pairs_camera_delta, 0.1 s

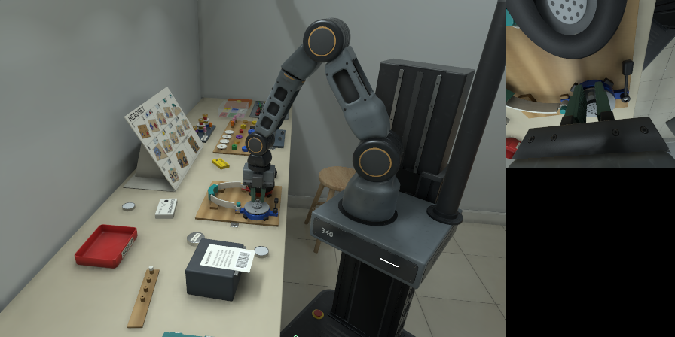R 16 88 1131, -3 90 44, 99 7 -9, 18. Base. Camera 621, 3 -90 -44

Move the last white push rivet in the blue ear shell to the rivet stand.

position x=+0 y=+2 z=+1 rotation rx=+0.1 ry=-0.1 rz=-0.1 | base forward=+0 left=+0 turn_left=+0.0
